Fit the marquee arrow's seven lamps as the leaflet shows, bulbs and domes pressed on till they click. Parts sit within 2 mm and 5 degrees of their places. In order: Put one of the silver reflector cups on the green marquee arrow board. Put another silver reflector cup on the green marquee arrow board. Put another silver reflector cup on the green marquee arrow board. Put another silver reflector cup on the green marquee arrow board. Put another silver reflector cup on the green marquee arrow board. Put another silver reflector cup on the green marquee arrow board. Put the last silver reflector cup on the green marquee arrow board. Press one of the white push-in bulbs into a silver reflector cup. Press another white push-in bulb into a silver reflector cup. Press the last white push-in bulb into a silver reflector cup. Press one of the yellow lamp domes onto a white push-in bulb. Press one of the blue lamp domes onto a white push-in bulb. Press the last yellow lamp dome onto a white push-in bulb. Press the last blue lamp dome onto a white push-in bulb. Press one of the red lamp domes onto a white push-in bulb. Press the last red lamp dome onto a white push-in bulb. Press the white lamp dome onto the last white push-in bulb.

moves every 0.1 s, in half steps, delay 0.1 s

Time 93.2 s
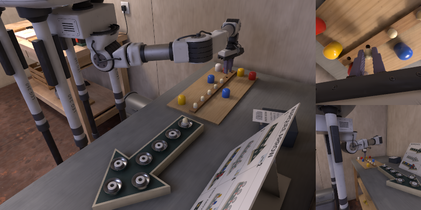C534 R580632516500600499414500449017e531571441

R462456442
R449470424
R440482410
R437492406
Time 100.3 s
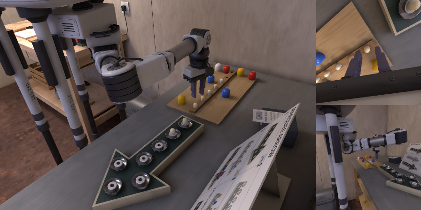C534 R536625451499600500414499449030e482568383

R562500600e607496566
R562500600
R564498598
R564500598
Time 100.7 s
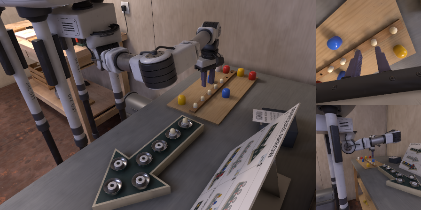C534 R549625472499600500414499449030e503567398

R564500600
R564504600
R563512596
R556526585500500498500
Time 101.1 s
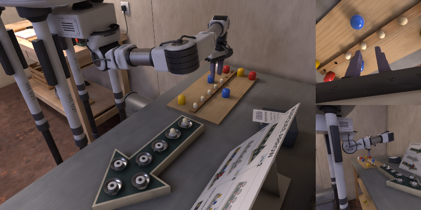C534 R562626492499600500414499449030e519567416

R545540567
R531546547
R519550523
R507538509
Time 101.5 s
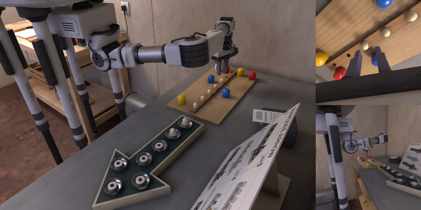C534 R571633504500600499414499449030e526572427

R502520500
R500504500
hold
hold
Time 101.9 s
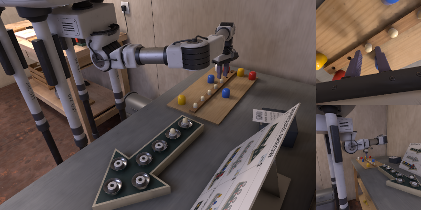C534 R571637505500600500414500449030e526573427

R500516500
R500532500
R500538500
R500530500
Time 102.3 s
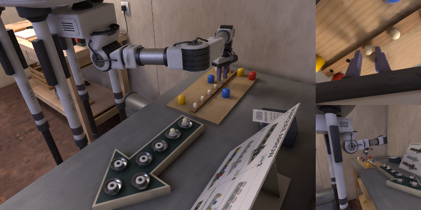C534 R571642505500600500414500449030e526576427

R500516500
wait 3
R500500500500500500470
hold
hold
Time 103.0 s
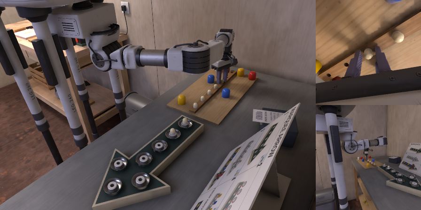C534 R571644505500600500414500449030e526577427

hold
hold
hold
R500488500
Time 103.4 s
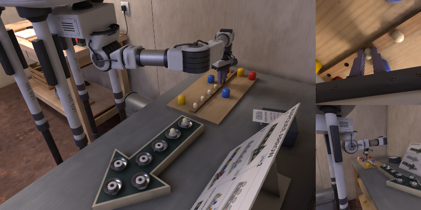C534 R571644505500600500414500449017e526577427

R500468500
R499446496
R495432491
R487434480
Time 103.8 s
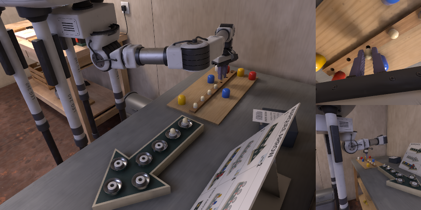C534 R571633503500600500414500449017e525572426

R475442462
R460458440
R447470419
R438484410
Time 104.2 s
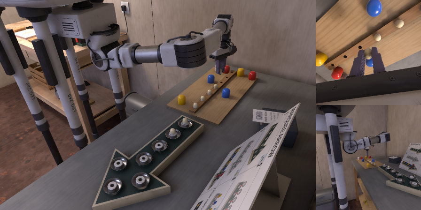C534 R562625491501600500414501449017e518566415

R435492406e432504409
R435498404e426508412
R437502404e419504417
R437502404
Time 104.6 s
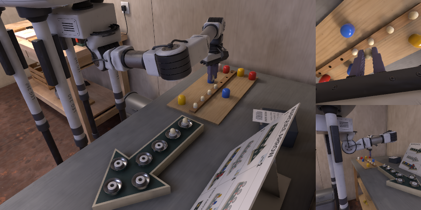C534 R550625474501600500414501449017e503567397

R435500404
R435500404
R435500404
R437502406
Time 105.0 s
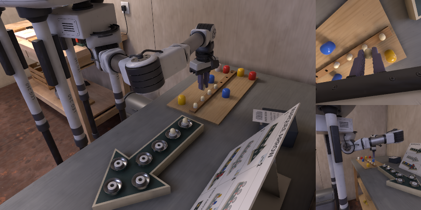C534 R537625455501600500414501449017e481568383

R437502406
R437500404
R435500404
R435500406
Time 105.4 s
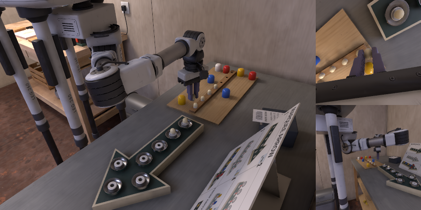C534 R523625436500600500414501449017e456570375

R437500406
R437500404
R437500404
R437500404
